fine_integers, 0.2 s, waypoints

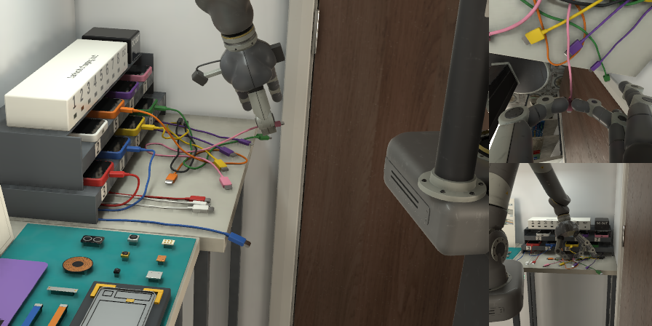R 388 320 920, 17 -35 -92, 98 -5 20, 4, tips 0 -16 159, 30 95 176, 0 12 160, -30 95 176. Base. Camera -944 607 1415, 90 -17 -39, -17 -99 4
38803,31961,91995,20283,18630,-1514,411,0,-1559,15863,3034,9477,17597,0,1182,16030,-3035,9504,17636,0,0,0

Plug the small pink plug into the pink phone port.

43580,31501,93513,16181,22007,377,0,0,-61,14858,3034,9520,17620,0,-1114,14509,-3034,9441,17632,6,3,3
